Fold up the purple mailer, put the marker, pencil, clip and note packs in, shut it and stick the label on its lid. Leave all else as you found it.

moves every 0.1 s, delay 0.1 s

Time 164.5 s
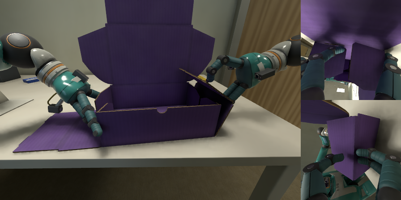C525 R535528330408539491538592510027t500476629i512519628m488523631e618499267 L473546322573569499491511599126t500588638i512477643m488393624e381503267 E500524

R488511499502500488500i500515507
R489511499502500489500i500518509
R490512499501501491500i500521510
R491511499501501492500i500520509
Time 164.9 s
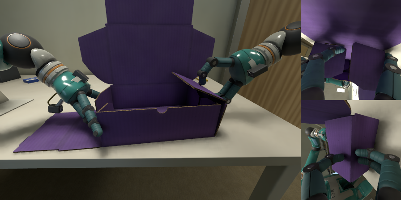C525 R531531329416553494552584513031t500476629i512525632m488523631e618494269 L473546323573569499491511599126t500588638i512477643m488393624e381503267 E500524

R495503500501500495500i500497498
Rt500505499i500498499m500498500
hold
R499502501i500501500m500497499
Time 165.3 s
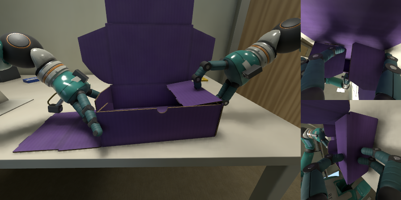C525 R529532329419558494557581514034t500476630i512531634m488523630e618493270 L473546322573569499491511599126t500588638i512477643m488393624e381503267 E500524

hold
hold
R500501501t500503498
R500502501500501499500
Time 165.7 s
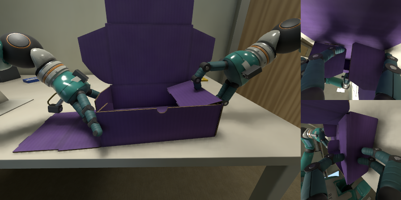C525 R529532329419558494557581514033t500477630i512532634m488523630e618493270 L473546322573569499491511599126t500588638i512477643m488393624e381503267 E500524

R498506502502501493500e500490504
R497510502503501488500
R497512502503502486500
R497513501503502486500
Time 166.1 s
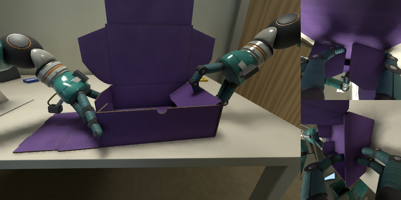C525 R529534329425566497565575516031t500478628i512532634m488520629e618489272 L472546322573569499491511599126t500588638i512477643m488393624e381503267 E500524

R497513501503501486500m500501502
R497514501502501486500
R498513501502502487500
R498512501503502489500t500504499i500498499m500498500
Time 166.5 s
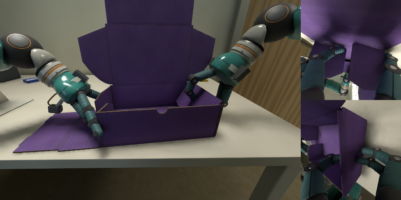C525 R528540329442582502581557517031t500478628i512532634m488522630e615485276 L473546322573569499491511599126t500588638i512477643m488393624e381503267 E500524

Rm500497499
R500505501500500498500t500505499i500498500m500496499
Ri500498500
Rt500505499i500498500m500495499
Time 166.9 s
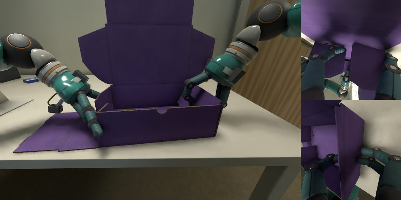C525 R528542329449586504585550517030t500479628i512530633m488522629e614484278 L473546322573569499491511599126t500588638i512477643m488393624e381503267 E500524

Ri500498500
Rt500505499 Lt500503498i500501500m500504504
Rt500506498i500498499m500494498 Lt500507494m500502502
Ri500498499 Lt500511489m500501501
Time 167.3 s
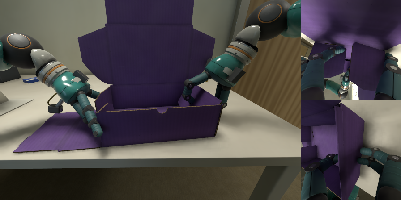C525 R528542329449586504585550517028t500479628i512528633m488522629e614484278 L473546322573569499491511599126t500590637i512478643m488393625e381503267 E500524

Rt500507498i500498499m500493498 Lt500511489i500499501
Rt500509498i500496497m500491498 Lt500504496
Rt500509497 Lt500497503
Ri500498497
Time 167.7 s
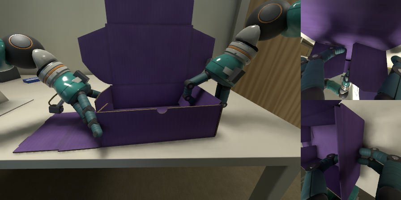C525 R528542329449586504585550518025t500481628i512525631m488522629e614484278 L473546322573569498492512599126t500599628i512478642m488393625e382503267 E500524

Rt500505498i500501499m500493499
Rt500504499i500504500m500494499
Rt500502500i500505501m500495500
Rt500501500i500505501m500496500
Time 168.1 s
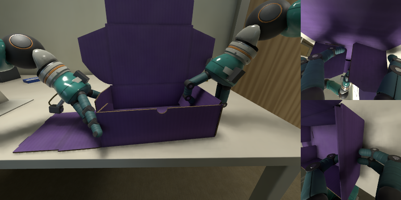C525 R528542329449586504585550518026t500481628i512526630m488522630e614484278 L473546322573569498492512599126t500595632i512478642m488393625e382503268 E500524

hold
hold
Rt500504499i500499500m500495499 L494499498
Rt500505499 L488488497
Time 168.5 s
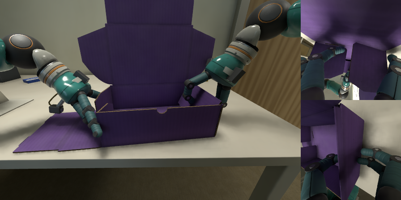C525 R528542329449586504585550518028t500480629i512529630m488521630e614483278 L473546322573569497492512599126t500595632i512478642m488393625e382503268 E500524

R500503500i500498500 L478482497t500499501m500503503
Rt500507498i500498499m500494499 L470484496
L466486495m500501501
Rt500506498i500499500 L466487494t500501500
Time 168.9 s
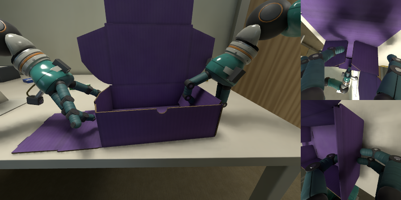C525 R528542329449586504585550518027t500480629i512528630m488521630e614483278 L464540320572570499491511599126t500594633i512477643m488396628e376497263 E500524

Rt500505498 L465489483
Rm500495499 L465490470
Ri500501500 L464490465
Rt500504499 L467492467
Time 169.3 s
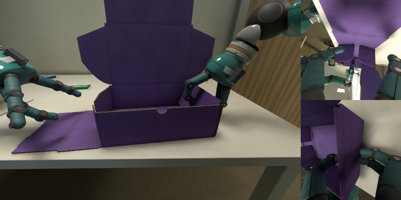C525 R528542329449586504585550518026t500480629i512527630m488521630e614483277 L449535313571570499490511599126t500595633i512477643m488397629e366489251 E500524

Rt500503499m500496499 L480496480
Ri500501500 L494499494
hold
hold
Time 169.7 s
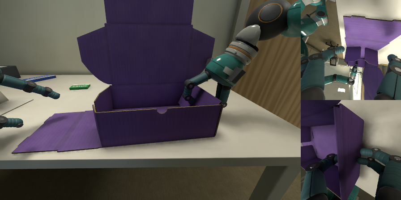C525 R528542329449586504585550518027t500480629i512528630m488521630e614483277 L440532304572570499490511599126t500595633i512477643m488397629e360479241 E500524

Rm500495499 L500501500t500486508i500472505m500528516
Lt500483511i500449503m500526517
Lt500484510
Lt500490507m500511506
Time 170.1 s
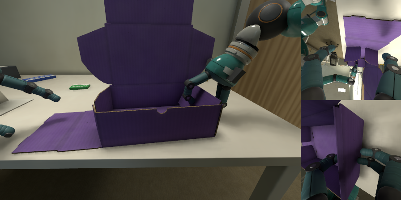C525 R528542329449586504585550518027t500480629i512528630m488521630e614483277 L440532303572570499491512599126t500583641i512443649m488418643e360479241 E500524

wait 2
Li500499500m500502500
Lt500499500
hold
Rt500504499 L501498500501501501500t500495500i500505501m500503500
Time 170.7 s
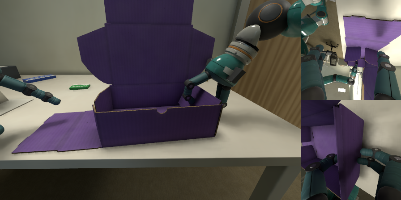C525 R528542329449586504585550518027t500480629i512528630m488521630e614483277 L440532303572570499491512599126t500575646i512426646m488427647e360480241 E500524

Rt500505499i500499500 L507488499504505502500t500488500i500512500m500512500
L514477499507509503500i500512500m500512500
L521474499509510504500t500491499i500510499m500511499
L526478500509511505500t500493499i500511499m500511499
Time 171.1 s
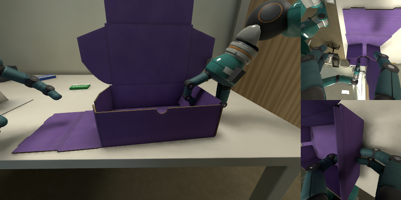C525 R528542329449586504585550518027t500480629i512528630m488521630e614483278 L443527303570572498497506600111t500565646i512436647m488437647e361478243 E500524

L530482501509511504500t500494500i500511500m500512500
Rt500504499 L531485502509511504500t500494500i500512500m500513500
L532487503509511504500t500494500i500513497m500513496
Ri500501500 L533488503509510504500t500492500i500512494m500512492
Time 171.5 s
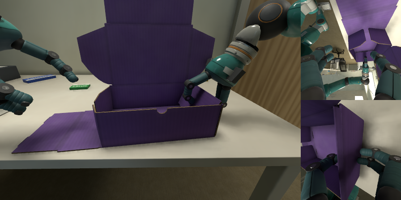C525 R528542329449586504585550518027t500480629i512527630m488521630e614483278 L453519303565576497512493599093t500558646i512447646m488448646e365479253 E500524

Rm500496499 L533490503509510504500t500492500i500513487m500513485
Rt500503499 L533492503509511504500t500491499i500512487m500512488
L533494504509511504500t500491495i500509490m500504493
Rt500504499m500495499 L534494504509511504500t500490491i500503495m500503497
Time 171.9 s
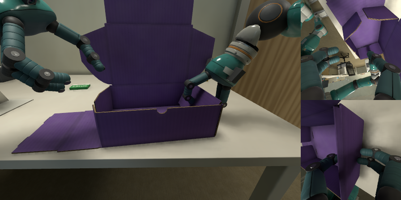C525 R528542329449586504585550518027t500480629i512528630m488521630e614483278 L467514304559581498529481594067t500550646i512464638m488466636e373483267 E500524

L534495504509510504500t500490488i500502499
Ri500499500 L534497504509510504500t500489490i500501500m500499500
L534498504509511504500t500491499i500505499m500504499
L534499504509511504500t500504503i500501500m500501500
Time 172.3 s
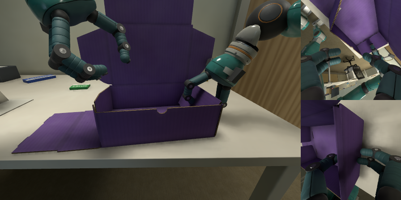C525 R528542329449586504585550518027t500480629i512528630m488521630e614483278 L484512306553585500547470583047t500535634i512471631m488470631e386484281 E500524

L534500503509510504500t500502499i500499500
L534501504509510504500t500499494
L534502504509511504500t500496495i500499500
L534502504509511504500t500493497i500506498m500506498
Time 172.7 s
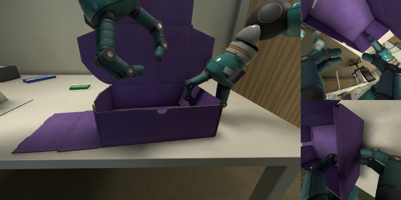C525 R528542329449586504585550518027t500480629i512527630m488521630e614483278 L499512308548588504562463569045t500533633i512471630m488471631e402484292 E500524

L533503504509510504500t500499499i500499500m500499500
Ri500501501 L533505504510510504500t500500499i500499500m500499500
L534506504510511504500i500497501
Ri500501500m500496500 L533507505509511504500
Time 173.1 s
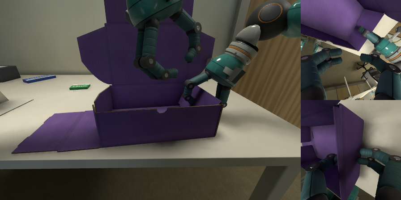C525 R528542329449586504585550518027t500480629i512528630m488521630e614483278 L514514310543590509575459552040t500530630i512472630m488472630e417482298 E500524

L532508505509510504500
L532509504509510504500
L532510504509511504500
L532511505510511504500
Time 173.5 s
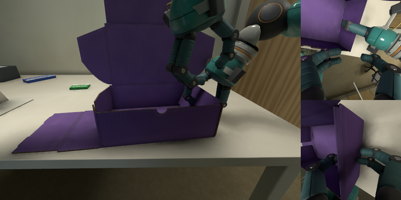C525 R528542329449586504585550518027t500480629i512528630m488521630e614483278 L528517312539591515585458533042t500530629i512471630m488471630e433480301 E500524

L531512506510510504500
L529512505509510504500
L518508503505506502500
hold
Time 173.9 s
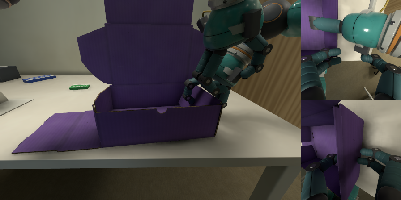C525 R528542329449586504585550518027t500480629i512529630m488521630e614483278 L542522314536591521591461513042t500530629i512471630m488471630e447479301 E500524

hold
L499500500500500500500
L500501501
L499506503
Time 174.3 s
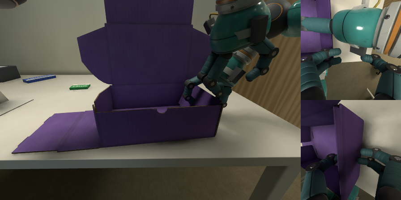C525 R528542329449586504585550518027t500480629i512529630m488521630e614483277 L543523315536591522591461511042t500530629i512471630m488471630e448479301 E500524

L497511505
L497514505500499500500
L499513502
L500510501
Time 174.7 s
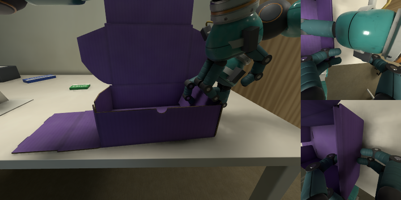C525 R528542329449586504585550518027t500480629i512529630m488521630e614483277 L542526316536591522591461511042t500530629i512471630m488471630e447481301 E500524

Lm500496504
Lm500494505
Lm500493506
Rt500504499i500499500m500494499 Lm500492506
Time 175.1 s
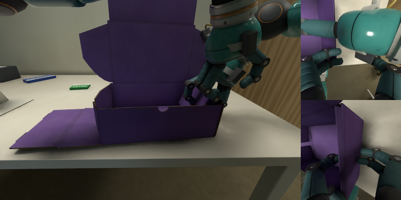C525 R528542329449586504585550518027t500481628i512529630m488521630e614483278 L542527316535591522592462512040t500531629i512472630m488476627e448481301 E500524

R501505501500501497500t500509496i500494498m500490496 L500508500i500498501m500491507
R502505503501501495500t500513493i500490496m500486494 L500509501m500490507
R502505503501501495500i500492497 Li500499500m500489507
R503504503t500511495i500495498 L499510501m500487507
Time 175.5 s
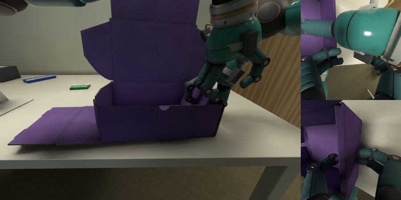C525 R529542330453588505587545517019t500484626i512522628m488519629e613483279 L542527316535591522592462512039t500531629i512471630m488476628e448481301 E500524

R504503502500500498500t500509497i500497499m500487495 Lm500485507
R504503502t500509498 Lm500484507
R502502502500501499500t500509498i500497500m500488496 Lm500483507
Ri500497500m500488496 Lm500482507
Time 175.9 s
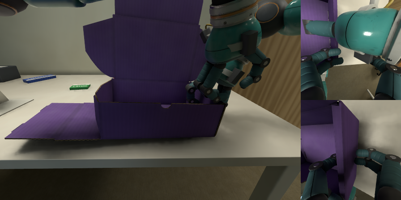C525 R530543330456590506589542518010t500489626i512518627m488515628e613482279 L542527316535591522592462512040t500531629i512471630m488476629e448481301 E500524

Rt500509496m500487495 Lm500481507
Rt500510495i500497499m500486494 Lm500481507
Rt500511495 Lm500480507
Ri500498500m500485494
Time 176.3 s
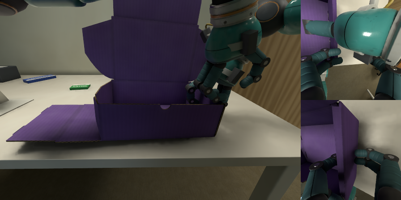C525 R530543330457590506589542517008t500489627i512515626m488515629e613482279 L542527316535591522592462512041t500531629i512471630m488474630e448481301 E500524

Ri500498500 Lm500480506
Rt500512494m500484493
Lm500480505
hold
